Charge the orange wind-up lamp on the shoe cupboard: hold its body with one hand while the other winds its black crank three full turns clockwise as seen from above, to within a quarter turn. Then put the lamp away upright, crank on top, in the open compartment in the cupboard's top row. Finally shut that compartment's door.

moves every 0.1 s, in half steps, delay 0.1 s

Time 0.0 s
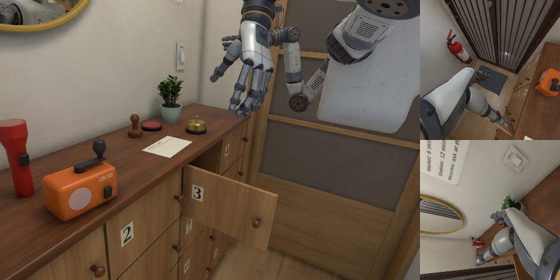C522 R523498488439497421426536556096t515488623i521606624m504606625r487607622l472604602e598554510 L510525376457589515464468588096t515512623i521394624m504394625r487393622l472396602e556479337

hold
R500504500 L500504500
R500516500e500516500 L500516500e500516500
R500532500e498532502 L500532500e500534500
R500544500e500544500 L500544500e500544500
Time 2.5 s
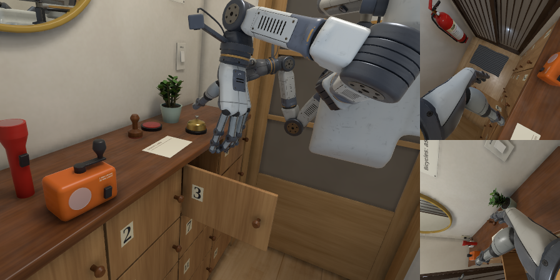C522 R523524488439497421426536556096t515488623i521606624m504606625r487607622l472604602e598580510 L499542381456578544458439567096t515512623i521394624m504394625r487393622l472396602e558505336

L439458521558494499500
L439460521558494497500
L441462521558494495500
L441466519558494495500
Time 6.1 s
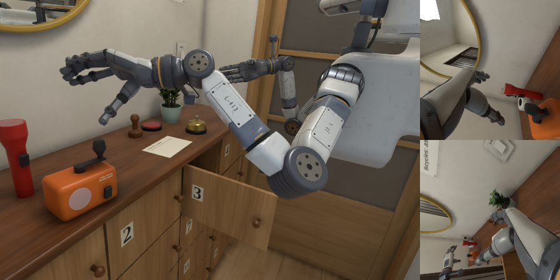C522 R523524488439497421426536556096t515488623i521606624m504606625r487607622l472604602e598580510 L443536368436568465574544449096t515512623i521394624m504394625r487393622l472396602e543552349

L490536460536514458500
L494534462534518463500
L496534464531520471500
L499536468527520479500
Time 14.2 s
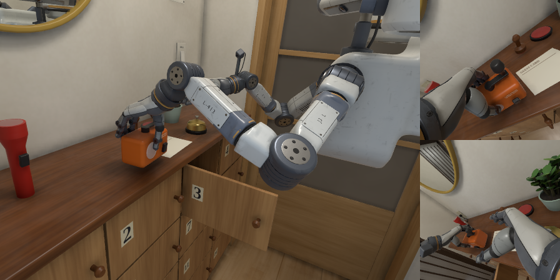C522 R490548445465528410407503537096t515492624i521602625m504602625r488603622l473599604e580570511 L464568402491599506590511458066t516489625i521407626m504411625r488411622l472408608e539550351

R437552437508496504500e460492452 L502522502
R442552447e468496451 L502510498
R452544458e476496455
R467532471 L500498500t497460490i500508501
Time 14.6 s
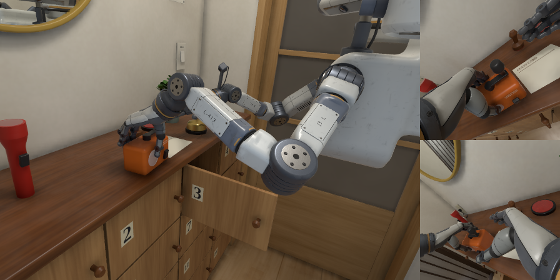C522 R477560433467531411406500535096t515492624i521602625m504602625r488603622l473599604e572568501 L464571402491599507590511458066t516489625i521407626m504411625r488411622l472409608e540552351

R479520483
R488508491e490492496
R496502498500500498500e494494502
R500500500e498498502
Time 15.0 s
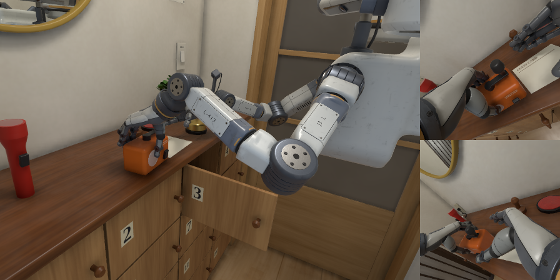C522 R475562431467531411406500535096t515492624i521602625m504602625r488603622l473599604e570567499 L464571402491599507590511458066t516489625i521407626m504411625r488411622l472409608e540552351

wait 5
L500500500
hold
Lt496460490i500507501m501516499l501500500
hold
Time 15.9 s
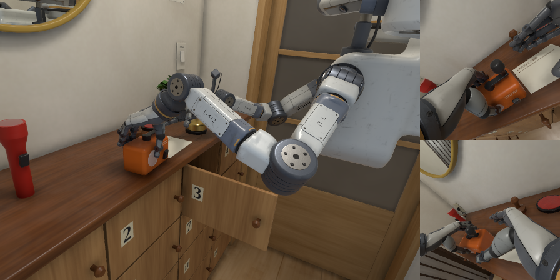C522 R475562431467531411406500535096t515492624i521602625m504602625r488603622l473599604e570567499 L464571402491599507590511458066t516489625i521407627m504411625r488411622l473408608e540552351

hold
L500502500t498479497i500504500m501509499r500504500l500501500
Lt501500500i500501500m500501500r500501500
Lt501502500i500498501m500498500r500498500l500499500
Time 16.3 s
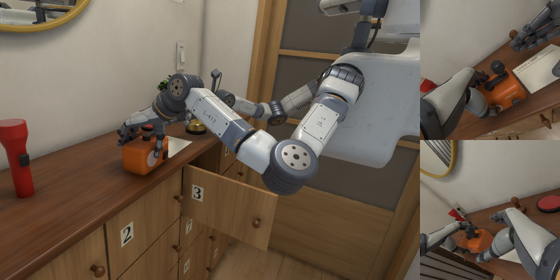C522 R475562431467531411406500535096t515492624i521602625m504602625r488603622l473599604e570567499 L463571402490599507590512458069t515492625i521406626m504410626r488410622l473408608e540552351

Lt501503500i500498501m500496500r500496500l500497499
L502502500t500512499i500493499m500489500r500490500l500494498
Lt500520498i500492498m500486500r500489500l500490495
Lt500515499i500491497m500493499l499492496
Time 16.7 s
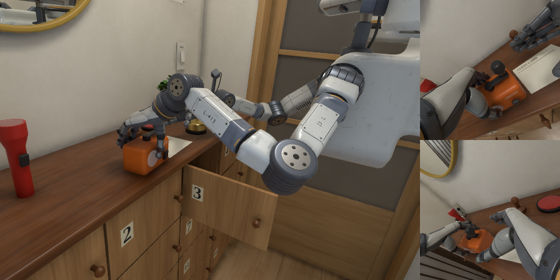C522 R475562431467531411406500535096t515492624i521602625m504602625r488603622l473599604e570567499 L464572402491599507590511458096t515509624i521397625m504397626r488399622l473402605e540552351

Lt500505499
R500500498 Li500498499l499498499
R498502496 Lt500498501
R493510484500502500500e492492496
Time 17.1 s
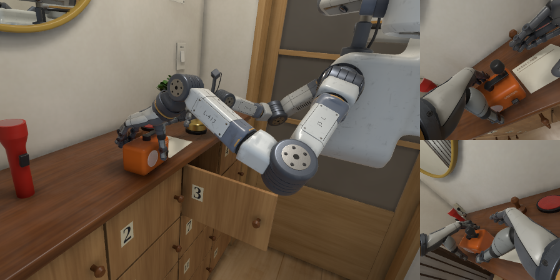C522 R475562430467531411406500535096t515492624i521602625m504602625r488603622l473599604e570567499 L464572402491599507590511458096t515510624i521397625m504398625r487397622l473400604e540552351

R485520465e483486485
R480530451500502500500e477484471
R477534441500502500500e476484457 Li500496499
R476530443500502500500e478484453 L500496500
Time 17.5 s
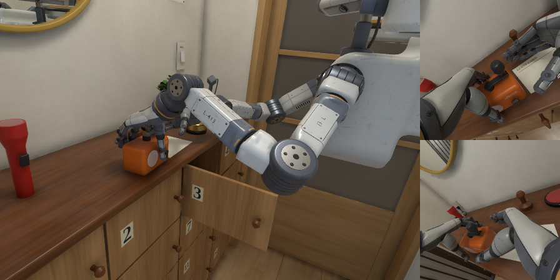C522 R470569419466531411407500536096t515492624i521602625m504602625r488603622l473599604e566563493 L464572402491599507590511458096t515509624i521395624m504398625r487397622l473400605e540552351

R480522451500502500500e480482457 L502488500e498488496
R485514465e485484467 L502470500i500501500
R491506480e491490480 L502448498i500504501
R497504488e494494490 L504434498
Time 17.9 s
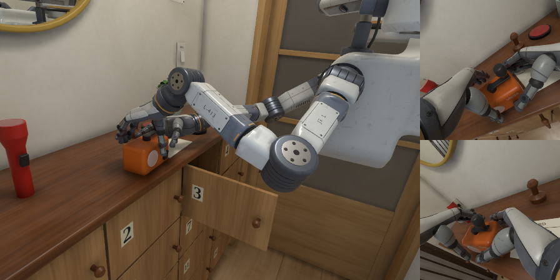C522 R468571413465531411407500536096t515492624i521603625m504602625r488603622l473599604e562560486 L464563402491599507590511458096t515509624i521396625m504398625r488397622l473400605e538549350

L504428496i500502501
L504436496
L502450498
Ri500499500 L500472500
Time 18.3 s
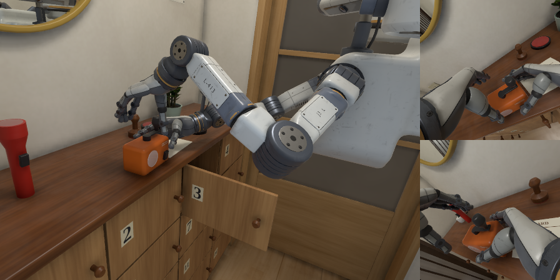C522 R468571413465531411407500536096t515492624i521603625m504602625r488603622l473599604e562560485 L465552401491599507590511458096t515509624i521397625m504398625r488397622l473400605e534543351

hold
hold
hold
L500500500
R500500500t500507500i500494500m500495500r500495500l500483505 L500498500500504502500
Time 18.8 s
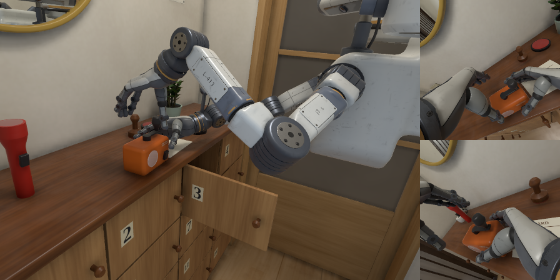C522 R468571412465531411407500536096t515491624i521602625m504602625r488603622l473599604e562560485 L465550401491599507590511458096t515509624i521398625m504398625r488397622l473400605e534542351

R500502496500502500500 L498498502502510502500
Rt500506500i500495500m500495500r500495500l500487503e509514484 L496498506502518504500
R502502496500502500500t500506500i500495500m500495500r500495500l500498501 L494496508504524504500
Rt500507500i500495500m500495500r500495500 L494492510506528506500
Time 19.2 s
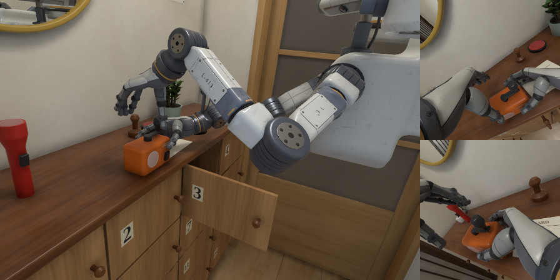C522 R468572412464531412407500537082t515499624i521595625m504596625r488597622l473584609e563562483 L464550402490599509585513449096t515509624i521398625m504398625r488397622l473400605e533543352

Rt500501500i500495500m500495500r500495500 L494492510506530506500
Ri500495500m500495500r500495500 L492494510506532506500
Ri500495500m500495500r500495500l500501500 L491494512506532508500
Ri500495500m500495500r500495500 L491494512506534508500
